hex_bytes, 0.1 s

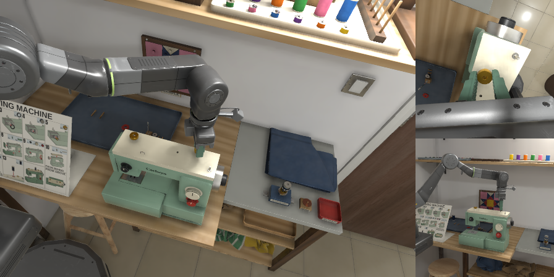R 45 592 448, 0 100 -1, 17 -1 -99, 25. Base. Camera 892, 9 77 63, 99 -12 0

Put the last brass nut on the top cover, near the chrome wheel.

80380180C800800800D88800800800
